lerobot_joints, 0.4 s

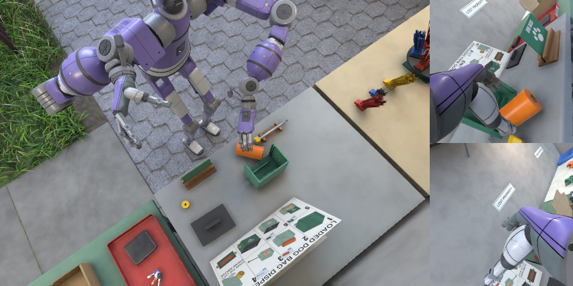R joints 53 101 19 132 57 -87 146, 413 -392 1433, 97 12 -19, 12 -99 0, 96, tips 15 -12 123, 21 106 124, 4 106 125, -13 107 122. L joints 105 21 -110 103 -162 34 -121, 500 -117 931, 36 -16 -92, -40 86 -31, 78, tips 15 0 125, 21 -93 126, 4 -93 126, -13 -94 122. Torso joints 465. Base. Camera 755 -492 2037, -29 24 -93, 76 65 -7
{"right_j1.pos": 53.0, "right_j2.pos": 101.5, "right_j3.pos": 18.9, "right_j4.pos": 132.3, "right_j5.pos": 56.5, "right_j6.pos": -87.4, "right_j7.pos": 145.9, "right_grip.pos": 100, "right_thumb_x.pos": 15.0, "right_thumb_y.pos": -12.0, "right_thumb_z.pos": 123.1, "right_index_x.pos": 21.1, "right_index_y.pos": 105.6, "right_index_z.pos": 124.2, "right_middle_x.pos": 4.0, "right_middle_y.pos": 106.3, "right_middle_z.pos": 125.3, "right_ring_x.pos": -12.5, "right_ring_y.pos": 106.7, "right_ring_z.pos": 121.6, "left_j1.pos": 104.7, "left_j2.pos": 20.8, "left_j3.pos": -109.7, "left_j4.pos": 103.0, "left_j5.pos": -161.8, "left_j6.pos": 33.7, "left_j7.pos": -121.4, "left_grip.pos": 81, "left_thumb_x.pos": 14.7, "left_thumb_y.pos": -0.4, "left_thumb_z.pos": 124.6, "left_index_x.pos": 21.4, "left_index_y.pos": -93.4, "left_index_z.pos": 125.9, "left_middle_x.pos": 4.1, "left_middle_y.pos": -93.0, "left_middle_z.pos": 125.6, "left_ring_x.pos": -12.7, "left_ring_y.pos": -94.1, "left_ring_z.pos": 122.0, "t1.pos": 465.4, "forward.pos": 0.0, "left.pos": 0.0, "turn_left.pos": 0.0}

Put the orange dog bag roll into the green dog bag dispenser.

{"right_j1.pos": 53.0, "right_j2.pos": 101.4, "right_j3.pos": 18.9, "right_j4.pos": 132.3, "right_j5.pos": 56.5, "right_j6.pos": -87.5, "right_j7.pos": 145.9, "right_grip.pos": 100, "right_thumb_x.pos": 14.9, "right_thumb_y.pos": -12.0, "right_thumb_z.pos": 123.1, "right_index_x.pos": 21.1, "right_index_y.pos": 105.6, "right_index_z.pos": 124.3, "right_middle_x.pos": 3.9, "right_middle_y.pos": 106.3, "right_middle_z.pos": 125.3, "right_ring_x.pos": -12.6, "right_ring_y.pos": 106.7, "right_ring_z.pos": 121.6, "left_j1.pos": 97.3, "left_j2.pos": 19.4, "left_j3.pos": -105.8, "left_j4.pos": 95.9, "left_j5.pos": -162.0, "left_j6.pos": 30.6, "left_j7.pos": -128.3, "left_grip.pos": 81, "left_thumb_x.pos": 14.8, "left_thumb_y.pos": -1.3, "left_thumb_z.pos": 124.7, "left_index_x.pos": 21.3, "left_index_y.pos": -93.6, "left_index_z.pos": 125.8, "left_middle_x.pos": 4.2, "left_middle_y.pos": -93.2, "left_middle_z.pos": 125.6, "left_ring_x.pos": -12.6, "left_ring_y.pos": -94.3, "left_ring_z.pos": 122.0, "t1.pos": 465.6, "forward.pos": 0.0, "left.pos": 0.0, "turn_left.pos": 0.0}
